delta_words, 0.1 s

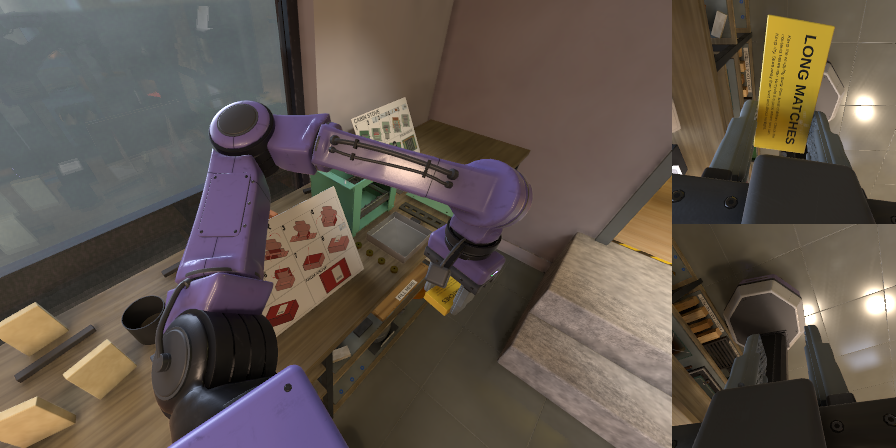R 403 410 -33, 0 100 1, 58 0 -82, 36. L 188 413 281, 0 100 0, 58 0 -82, 44. Base. Head 55 42. Camera 1536, 0 67 75, 100 0 0

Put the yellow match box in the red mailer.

R right 2 down 1 away 2 tipaway 0 L right 2 down 1 away 2 tipaway 0 close 2 B496500506
